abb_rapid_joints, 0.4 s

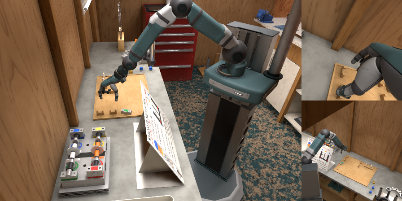R joints 48 47 99 -4 13, 497 -447 147, 12 7 -99, 53 -85 1, 47, tips 15 4 124, 15 89 126, 7 43 74. Torso joints 759. Base. Camera 1075 394 846, -60 -55 -58, -69 73 2
MoveAbsJ [47.7,47.3,98.8,-4.2,12.8], vmax, fine, tool0;
g_MoveTo 47.2;
Set_thumb [15.1,3.9,124.5];
Set_index [14.7,88.9,125.9];
Set_middle [6.5,43.2,73.8];
Set_torso [758.6];
Set_base [0.0,0.0,0.0];

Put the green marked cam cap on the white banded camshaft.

MoveAbsJ [55.2,50.3,110.2,-19.1,17.8], vmax, fine, tool0;
g_MoveTo 46.9;
Set_thumb [15.1,4.0,124.5];
Set_index [14.8,89.1,125.9];
Set_middle [6.5,43.3,73.3];
Set_base [-0.1,0.0,0.0];
